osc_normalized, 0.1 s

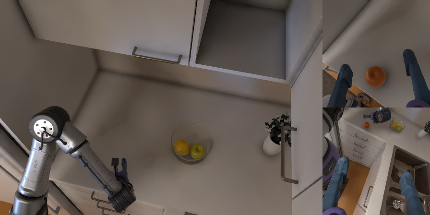R 380 -77 359, -4 81 -59, 98 13 12, 100. L 242 495 103, -50 62 -60, 78 63 0, 100. Camera 532 137 1136, -13 54 -83, 97 24 0

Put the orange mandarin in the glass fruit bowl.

[0.000, 0.000, 0.000, 0.000, 0.000, 0.000, -1.00, -0.031, -0.022, -0.004, -0.002, -0.001, 0.012, -1.00]
